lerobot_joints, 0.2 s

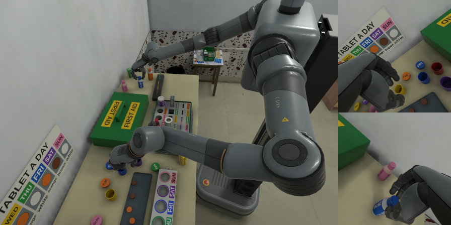R joints 51 18 -49 46 41 -40 17, 744 -119 88, 0 0 -100, 95 31 0, 27, tips 17 25 124, 25 68 125, 6 68 125, -13 41 67. L joints -39 83 7 118 39 -38 57, 441 500 193, 0 0 -100, -95 -30 0, 29, tips 17 -24 124, 26 -70 125, 6 -69 125, -13 -40 66. Torso joints 788. Base. Camera 147 749 833, 28 -63 -73, -92 -39 -2
{"right_j1.pos": 50.7, "right_j2.pos": 18.4, "right_j3.pos": -49.3, "right_j4.pos": 45.5, "right_j5.pos": 41.2, "right_j6.pos": -40.0, "right_j7.pos": 17.0, "right_grip.pos": 28, "right_thumb_x.pos": 16.8, "right_thumb_y.pos": 25.0, "right_thumb_z.pos": 123.6, "right_index_x.pos": 25.4, "right_index_y.pos": 67.9, "right_index_z.pos": 124.7, "right_middle_x.pos": 5.6, "right_middle_y.pos": 68.1, "right_middle_z.pos": 124.7, "right_ring_x.pos": -13.1, "right_ring_y.pos": 40.6, "right_ring_z.pos": 67.0, "left_j1.pos": -38.9, "left_j2.pos": 83.1, "left_j3.pos": 6.6, "left_j4.pos": 118.3, "left_j5.pos": 38.9, "left_j6.pos": -38.3, "left_j7.pos": 57.3, "left_grip.pos": 30, "left_thumb_x.pos": 16.9, "left_thumb_y.pos": -24.0, "left_thumb_z.pos": 123.5, "left_index_x.pos": 25.6, "left_index_y.pos": -69.8, "left_index_z.pos": 124.8, "left_middle_x.pos": 5.6, "left_middle_y.pos": -69.3, "left_middle_z.pos": 125.0, "left_ring_x.pos": -13.1, "left_ring_y.pos": -39.9, "left_ring_z.pos": 66.3, "t1.pos": 788.1, "forward.pos": 0.0, "left.pos": 0.0, "turn_left.pos": 0.0}

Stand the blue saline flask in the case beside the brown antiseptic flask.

{"right_j1.pos": 50.5, "right_j2.pos": 18.5, "right_j3.pos": -49.3, "right_j4.pos": 45.5, "right_j5.pos": 41.1, "right_j6.pos": -39.7, "right_j7.pos": 17.0, "right_grip.pos": 20, "right_thumb_x.pos": 16.8, "right_thumb_y.pos": 29.0, "right_thumb_z.pos": 123.6, "right_index_x.pos": 24.9, "right_index_y.pos": 62.9, "right_index_z.pos": 124.7, "right_middle_x.pos": 5.6, "right_middle_y.pos": 63.1, "right_middle_z.pos": 124.7, "right_ring_x.pos": -13.1, "right_ring_y.pos": 40.8, "right_ring_z.pos": 66.9, "left_j1.pos": -38.9, "left_j2.pos": 83.1, "left_j3.pos": 6.6, "left_j4.pos": 118.3, "left_j5.pos": 38.9, "left_j6.pos": -38.3, "left_j7.pos": 57.3, "left_grip.pos": 30, "left_thumb_x.pos": 16.8, "left_thumb_y.pos": -23.8, "left_thumb_z.pos": 123.5, "left_index_x.pos": 25.8, "left_index_y.pos": -69.8, "left_index_z.pos": 124.8, "left_middle_x.pos": 5.6, "left_middle_y.pos": -69.3, "left_middle_z.pos": 125.0, "left_ring_x.pos": -13.3, "left_ring_y.pos": -40.2, "left_ring_z.pos": 66.2, "t1.pos": 788.1, "forward.pos": 0.0, "left.pos": 0.0, "turn_left.pos": 0.0}
